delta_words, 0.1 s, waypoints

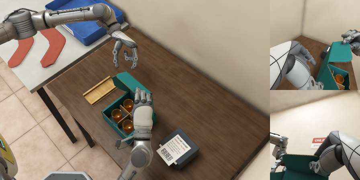R -45 764 529, -6 16 99, 18 -97 16, 0, tips 17 42 133, 18 56 135, 7 49 67, -11 46 60. L -101 802 689, -14 69 -71, -98 0 20, 32, tips 13 -17 134, 16 -84 135, 7 -47 80, -11 -43 71. Base. Camera 1022, -6 82 57, 100 7 0

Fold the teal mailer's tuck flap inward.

R up 1 tipright 1t500511496i502485493m500499501r500499501 L left 1 open 1t500500500i500499500m500500500r500500500 B500500500
